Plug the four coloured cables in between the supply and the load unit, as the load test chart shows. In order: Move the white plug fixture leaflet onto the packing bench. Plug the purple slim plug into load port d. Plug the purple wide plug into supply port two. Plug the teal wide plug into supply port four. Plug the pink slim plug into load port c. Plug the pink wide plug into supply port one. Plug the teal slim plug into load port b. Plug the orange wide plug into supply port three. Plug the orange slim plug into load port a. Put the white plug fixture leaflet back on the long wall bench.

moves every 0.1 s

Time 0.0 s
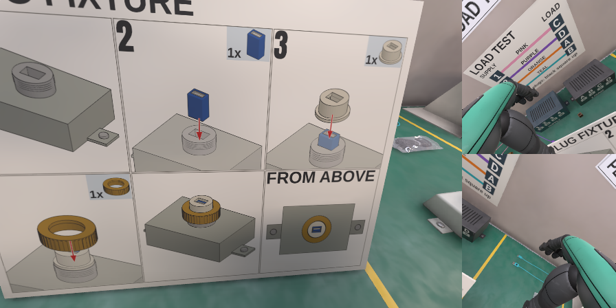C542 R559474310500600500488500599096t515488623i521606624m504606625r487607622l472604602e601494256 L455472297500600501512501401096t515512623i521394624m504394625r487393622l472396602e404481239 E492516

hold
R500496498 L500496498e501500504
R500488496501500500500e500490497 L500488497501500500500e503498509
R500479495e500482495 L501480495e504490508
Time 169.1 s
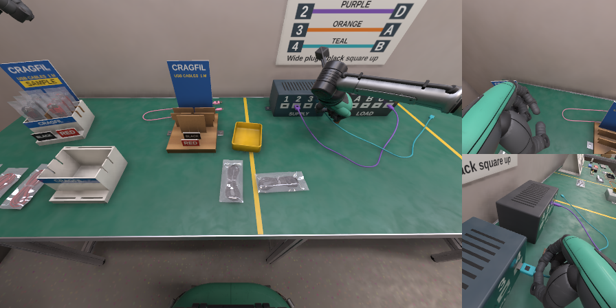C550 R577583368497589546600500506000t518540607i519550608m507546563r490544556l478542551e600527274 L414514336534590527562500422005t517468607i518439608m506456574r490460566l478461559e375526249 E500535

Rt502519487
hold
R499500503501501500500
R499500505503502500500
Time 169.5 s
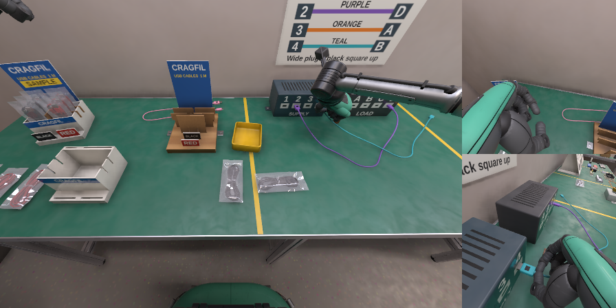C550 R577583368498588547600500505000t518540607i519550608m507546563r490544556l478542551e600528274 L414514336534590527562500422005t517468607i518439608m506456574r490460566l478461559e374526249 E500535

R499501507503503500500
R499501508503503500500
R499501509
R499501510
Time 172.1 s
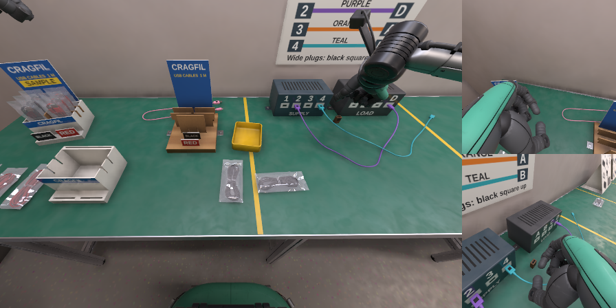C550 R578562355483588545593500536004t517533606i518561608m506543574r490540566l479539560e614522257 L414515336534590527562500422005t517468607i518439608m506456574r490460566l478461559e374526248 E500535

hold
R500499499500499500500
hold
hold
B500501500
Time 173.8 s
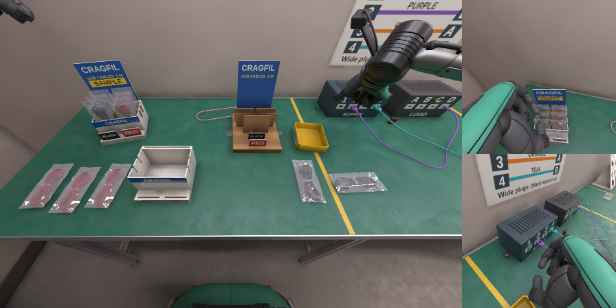C550 R578562355483588545593499538004t517533606i518561608m506543574r490540566l479539560e615522256 L414515336534590527562500422005t517468607i518439608m506456574r490460566l478461559e375526249 E500535

B500533500
B500522500
B500511500
hold
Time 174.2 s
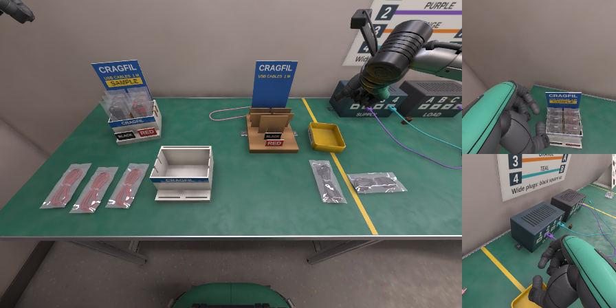C550 R578562355483588544593499537004t517533606i518561608m506543574r490540566l479539560e615521256 L414515336534590527562500422005t517468607i518439608m506456574r490460566l478461559e375526248 E500535

hold
hold
hold
hold
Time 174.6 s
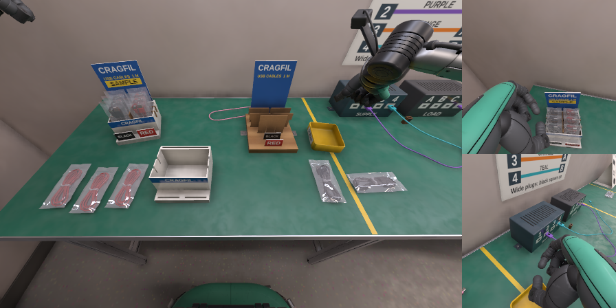C550 R578562355482588544593500537004t517533606i518561608m506543574r490540566l479539560e615521256 L414515336534590527562500422005t517468607i518439608m506456574r490460566l478461559e374526248 E500535

hold
hold
R499494500t500497500i499503500
R497486500500499500500t500495500i499505500
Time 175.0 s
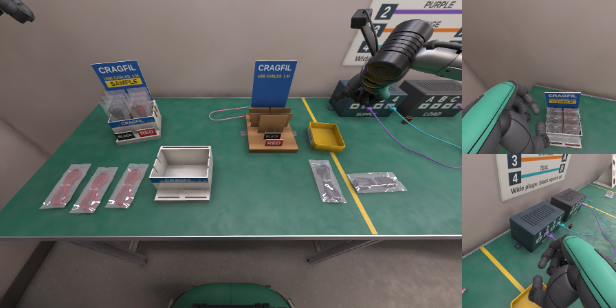C550 R577561355482588544593500537005t517533606i518561608m506543574r490540566l479539560e614521256 L414515336534590527562500422005t517468607i518439608m506456574r490460566l478461559e374526248 E500535

R495474501500498500500
R493465501500498500500
R488460502500497500500
R483459503500496500500e491485510
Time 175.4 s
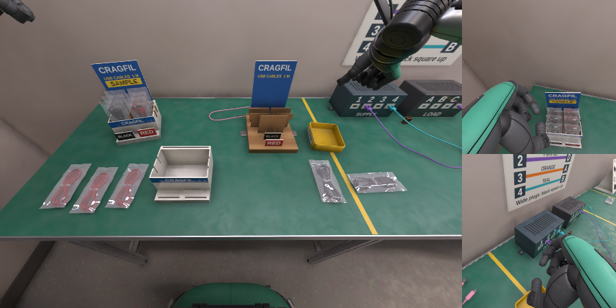C550 R574548355481588544591500540011t517528606i517566608m506543574r490540566l479539560e613518257 L414515336534590527562500422005t517468607i518439608m506456574r490460566l478461559e374526248 E500535

R474466504500496500500e487483512
R466475506500495500500
R457487507500495500500
R451494508500495500500
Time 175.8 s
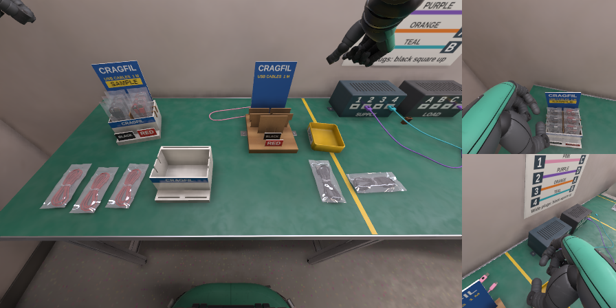C550 R561537357478588542588500547011t517528606i517566608m506543574r490540566l479539560e607512264 L414515336534590527562500422005t517468607i518439608m506456574r490460566l478461559e374526248 E500535

R447499508500495500500e472490525
R447500508500495500500e469490525
R447499508500495500500e468491523
R447500508500495500500
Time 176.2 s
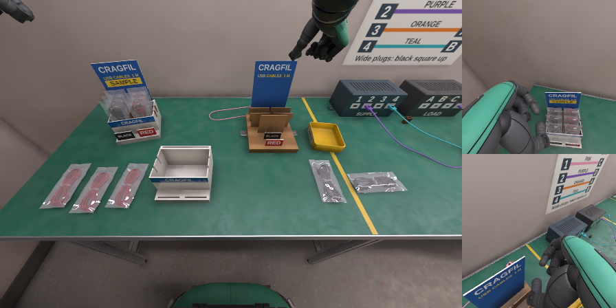C550 R538537361475588540585500553011t517528606i517566608m506543574r490540566l479539560e594508274 L414515336534590527562500422005t517468607i518439608m506456574r490460566l478461559e375526248 E500535

R447500508500495500500
R447500508500495500500
R447499508501494500500e462496517
R447500508501494500500e460496514
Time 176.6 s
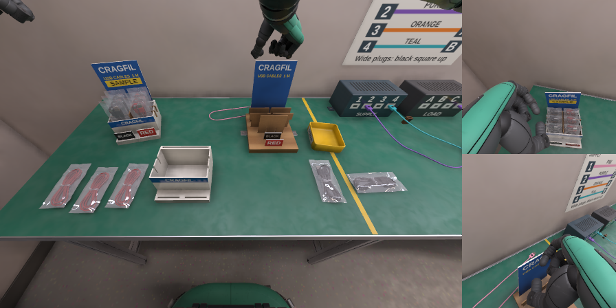C550 R516537364473588538581500559011t517528606i517566608m506543574r490540566l479539560e578507283 L414515336534590527562500422005t517468607i518439608m506456574r490460566l478461559e375526248 E500535

R447500508501495501500e459497512
R449502508500495501500
R454508507500495500500
R461517506501495500500
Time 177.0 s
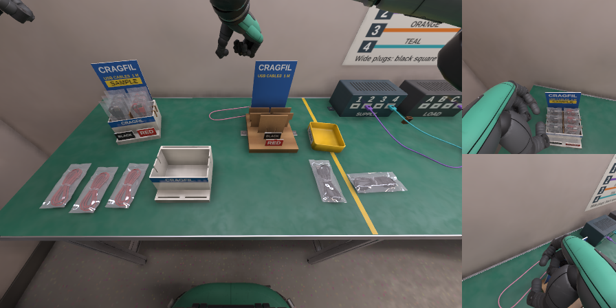C550 R494539368470589535576500565011t517528606i517566608m506543574r490540566l479539560e561507288 L414515336534590527562500422005t517468607i518439608m506456574r490460566l478461559e375526248 E500535

R472529504501496500500
R480539503500496500500e487515505
R486547502500496501500e494518505
R489551502501496501500e497522505
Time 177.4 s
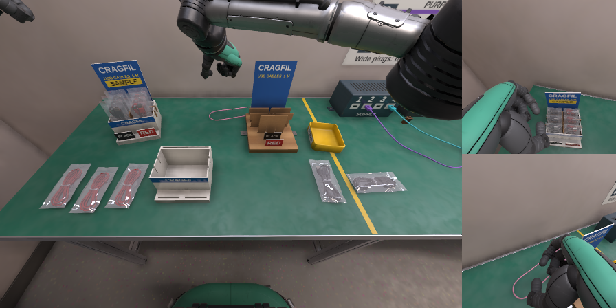C550 R484554369468588534572500569011t517528606i517566608m506543574r490540566l479539560e554514290 L414515336534590527562500422005t517468607i518439608m506456574r490460566l478461559e375526248 E500535

R490553501501496500500e495524505
R490551501500497500500e493523503
R491547501500497500500e493522502
R493539501500497500500
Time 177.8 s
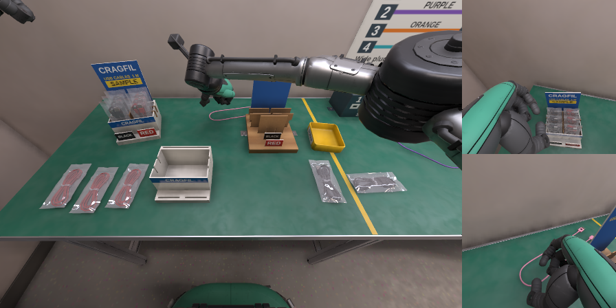C550 R480576370466588532569500573011t517528606i517566608m506543574r490540566l479539560e551524292 L414515336534590527562500422005t517468607i518439608m506456574r490460566l478461559e375526248 E500535

R495528500
R497518500500499500500
R498509500
hold
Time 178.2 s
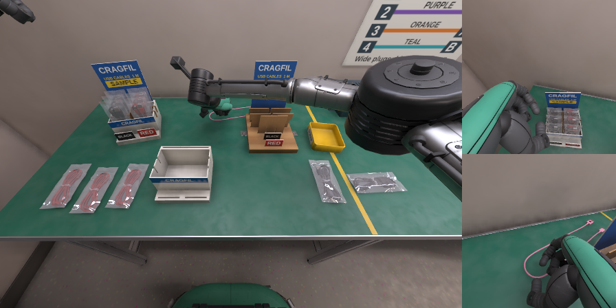C550 R478585370466589531567500574011t517528606i517566608m506543574r490540566l479539560e549529292 L414515336534590527562500422005t517468607i518439608m506456574r490460566l478461559e374526248 E500535

hold
hold
R501505503500498500500
R500512506500496501500
R500518508501495501500
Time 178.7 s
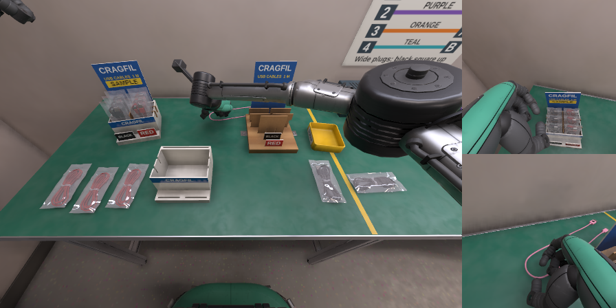C550 R478587372464588530565500576011t517528606i517566608m506543574r490540566l479539560e550530292 L414515336534590527562500422005t517468607i518439608m506456574r490460566l478461559e374526248 E500535

R500520508501496500500
R500519505500497500500e497507500
R500514502
R501509500
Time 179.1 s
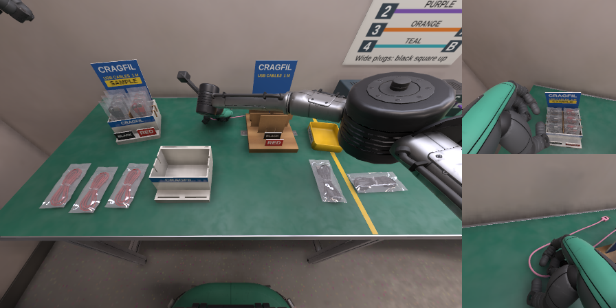C550 R478595374463588529561500579011t517528606i517566608m506543574r490540566l479539560e549533292 L414515336534590527562500422005t517468607i518439608m506456574r490460566l478461559e375526248 E500535

R501506500
R501505500
hold
hold
Rt499503501i500498501
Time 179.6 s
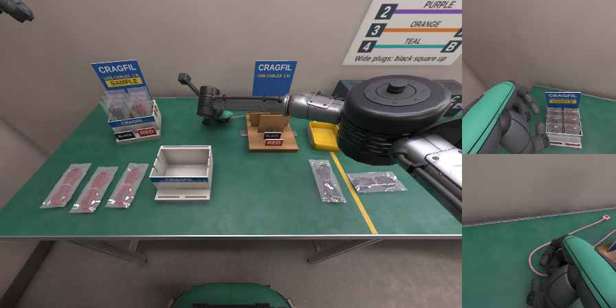C550 R478595374463588529561500579011t518528606i517566607m506543574r490540566l479539560e548534292 L414514336534590527562500422005t517468607i518439608m506456574r490460566l478461559e375526249 E500535

Rt500505501i501496501
hold
Ri500495500
Rt499502500i500495500
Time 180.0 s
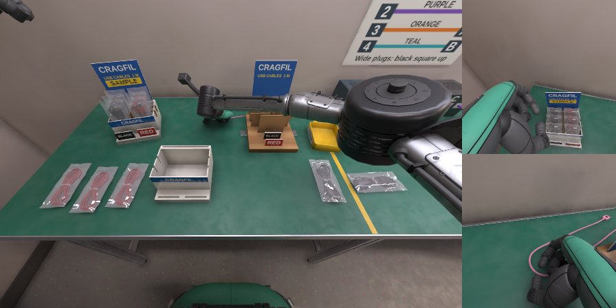C550 R478595374463588529561500579006t519532606i518562608m506543574r490540566l479539560e548534292 L414514336534590527562500422005t517468607i518439608m506456574r490460566l478461559e375526249 E500535

Ri500495500
Rt499502500i501495500
Rt499503500i500495500
Rt499503500i500495500
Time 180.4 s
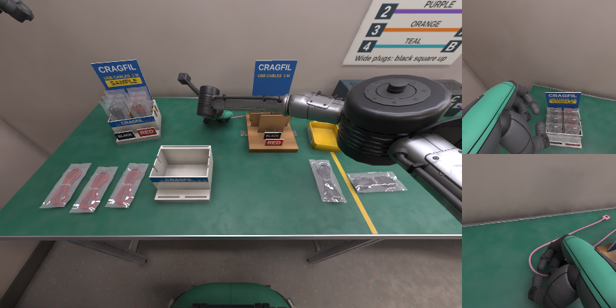C550 R478595374463588529562500579000t519534606i519556608m506543574r490540566l479539560e548534292 L414514336534590527562500422005t517468607i518439608m506456574r490460566l478461559e375526249 E500535

Rt499503500i500495500
Rt499503500i501496500
Rt499503500i501496500
Rt499503500i501496499
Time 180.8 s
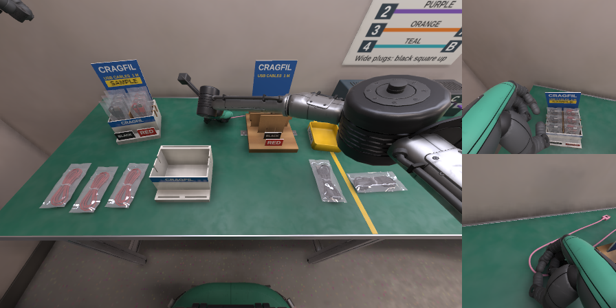C550 R478595374463588529562500579000t519537606i520551608m506543574r490540566l479539560e548534292 L414514336534590527562500422005t517468607i518439608m506456574r490460566l478461559e375526249 E500535

Rt499503500i500496499
Rt499504500
Ri500499500
Rt500503499i501497498
R501505500t500510494i502490493m500500498r500500498l500500498
Rt502517489i504484488m500500497r500500497
Rt502519488i504482487m500500497l501500497
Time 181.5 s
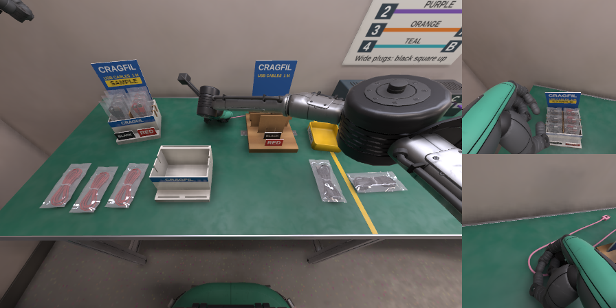C550 R478595374463588529561500579000t519538606i520551608m506543573r490540565l479539558e548534292 L414514336534590527562500422005t517468607i518439608m506456574r490460566l478461559e375526249 E500535

Rm500500497r500500497
Rm500500497r500500497l501500497
Ri504483486m500500497
Rm500500497r500500497l500500498
Rm500500497r500500497l500500498
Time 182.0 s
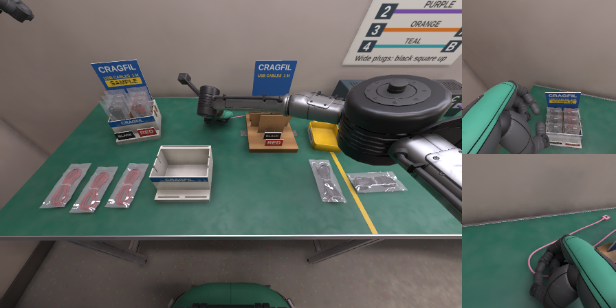C550 R478595374463588529561500579000t518538606i519550608m506543568r490540560l479539555e548534292 L414514336534590527562500422005t517468607i518439608m506456574r490460566l478461559e374526249 E500535

Rm500500497l500500498
Rm500500497r500501497l500501498
Rl500501498
Rm500501498
Rr499501499l500501499
R500503500
R500501500m500501499r499501499l500501499
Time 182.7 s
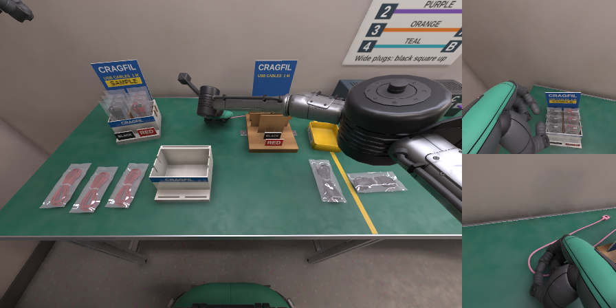C550 R478595374463588529562500579000t518538606i519550608m506544563r490541557l478541551e548534292 L414514336534590527562500422005t517468607i518439608m506456574r490460566l478461559e374526249 E500535

R501496500501500501500r500502499
R501489500502500502500
R503477501504500505500t502518488i504484487
R504467501507500509500t501514492i503487491m500500499r500501499
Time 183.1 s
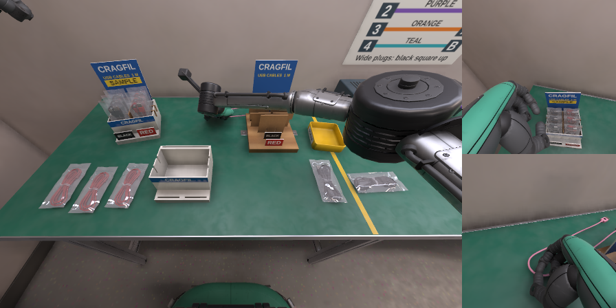C550 R478591374460586532562500579000t518538607i519550608m506545563r490543556l478542551e552532292 L414514336534590527562500422005t517468607i518439608m506456574r490460566l478461559e375526248 E500535

R507458502509500512500t501510495i502491494l500501499e529484498
R508453502511500514500t501511494i503490493e530483497
R509448503512500515500t500510494i502490493e531485495
R509448503511500515500t501511493m500500501l500500501e528489495
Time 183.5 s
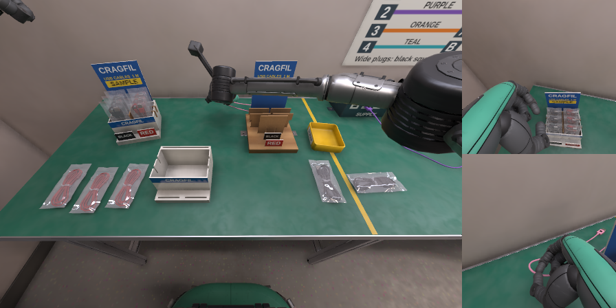C550 R481571376445571544562499579000t518538607i519550608m506545562r490544555l478543550e564526291 L414515336534590527562500422005t517468607i518439608m506456574r490460566l478461559e374526248 E500535

R508447503510500513500t501513492i503488491r500500501e524488494
R508448502508500511500t501512493e520487494
R508446502505501507500t501510494i502490493e514483494
R509445501502501503500e508480495
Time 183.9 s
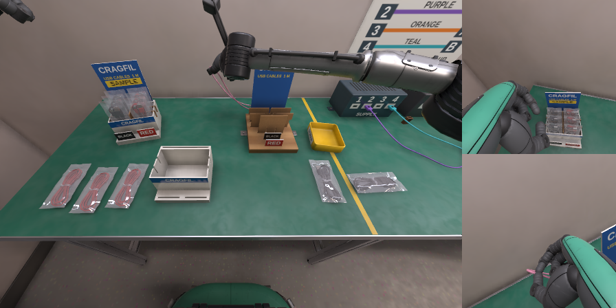C550 R484548377435556552562500578000t518538607i519550608m506545563r490543556l478542551e572520288 L414515336534590527562500422005t517468607i518439608m506456574r490460566l478461559e374526248 E500535

R509444501501501501500e504478495
R509445501500502500500e502477494
R509445501500502500500e499476494
R509446501500502500500e497479495
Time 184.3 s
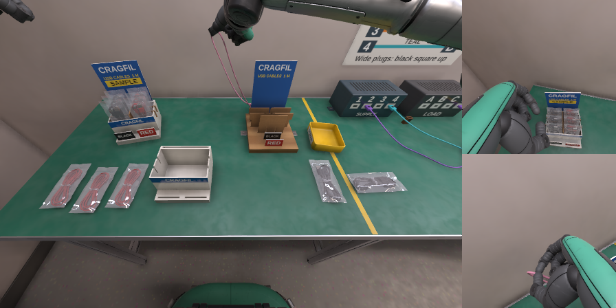C550 R488525377436555554564500577000t518538607i519550608m506545563r490543556l478542551e573511286 L414515336534590527562500422005t517468607i518439608m506456574r490460566l478461559e374526248 E500535

R509444501e496479495
R509446501500502500500e493478494
R509445499
R508450496500502500500
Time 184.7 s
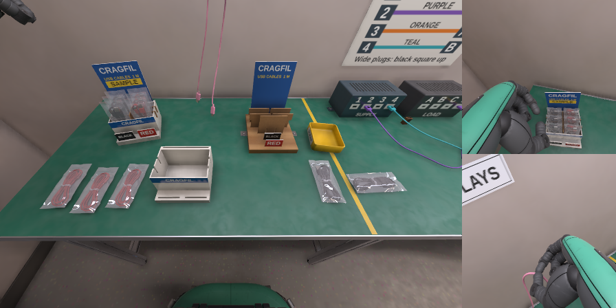C550 R492502377437555555566500575000t518538607i519550608m506545563r490543556l478542551e571502283 L414515336534590527562500422005t517468607i518439608m506456574r490460566l478461559e374526249 E500535

R506457485
R504469472
R503481459e517486487
R502489451t501512493i503489492
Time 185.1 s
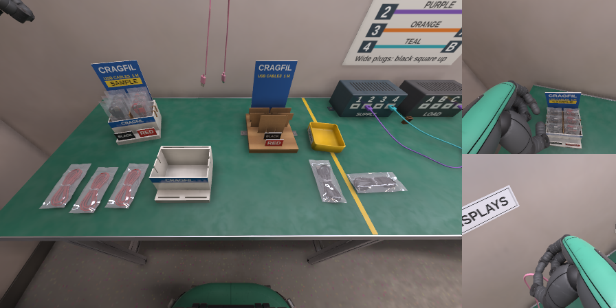C550 R494488367438554556567500574000t518538607i519550608m506545563r490543556l478542551e574496279 L414515336534590527562500422005t517468607i518439608m506456574r490460566l478461559e375526248 E500535

R501493448t501514491i503487490
R500494451t502516490i504486489
R500496462t502518488i504484487e512492489
R500498475499500499500t502519487i504483486
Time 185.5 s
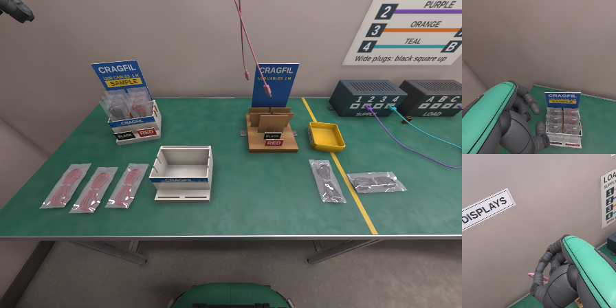C550 R494486349438554556567500574000t518538607i519550608m506545563r490543556l478542551e581492274 L414515336534590527562500422005t517468607i518439608m506456574r490460566l478461559e374526248 E500535

R499500487t502520486i504482485
Rt502516489i504485488r500500499
R500500500t501512493i503489492m500500499l501500499
Rt501510494i502490493
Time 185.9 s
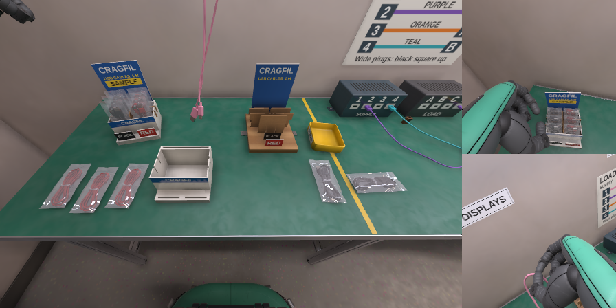C550 R494486344438555556567500574000t518539607i519550608m506545562r490543556l478542551e582492273 L414515336534590527562500422005t517468607i518439608m506456574r490460566l478461559e375526248 E500535

hold
hold
Rm500500501l500500501
hold
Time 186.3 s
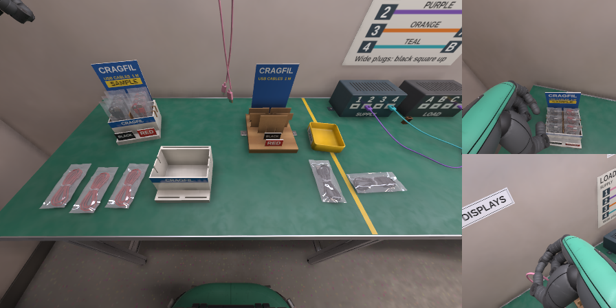C550 R494486344438555556567500574000t518538607i519550609m506545562r490543555l478542550e582492273 L414515336534590527562500422005t517468607i518439608m506456574r490460566l478461559e374526248 E500535

hold
hold
hold
hold
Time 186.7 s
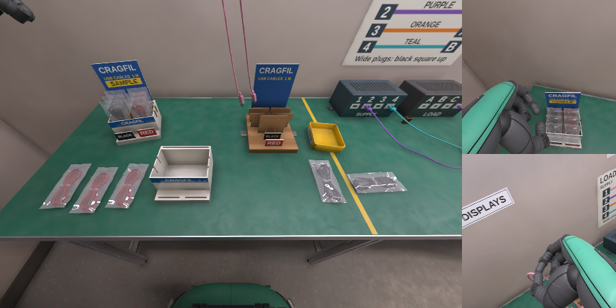C550 R494486344438555556567500574000t518538607i519550609m506545563r490543555l478542551e582492273 L414515336534590527562500422005t517468607i518439608m506456574r490460566l478461559e374526248 E500535

hold
hold
hold
hold
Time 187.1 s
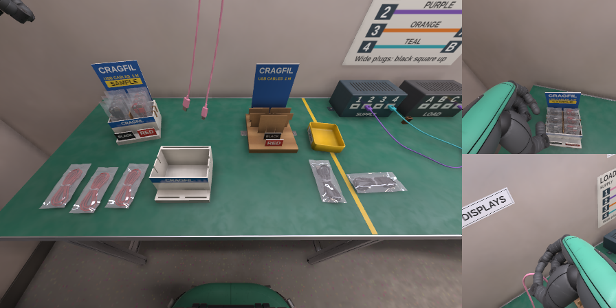C550 R494486344438555556567500574000t518538607i519550609m506545563r490543555l478542551e582492273 L414515336534590527562500422005t517468607i518439608m506456574r490460566l478461559e374526248 E500535

hold
hold
hold
hold
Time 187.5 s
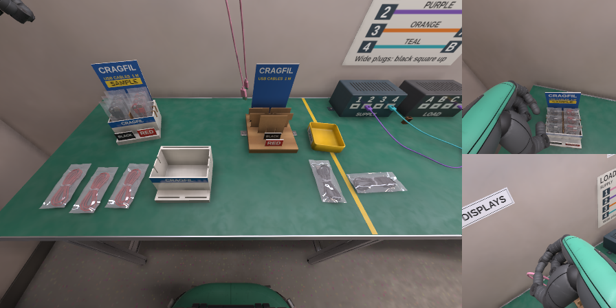C550 R494486344438555556567500574000t518538607i519550609m506545563r490543555l478542551e582492273 L414515336534590527562500422005t517468607i518439608m506456574r490460566l478461559e374526248 E500535

hold
hold
hold
hold
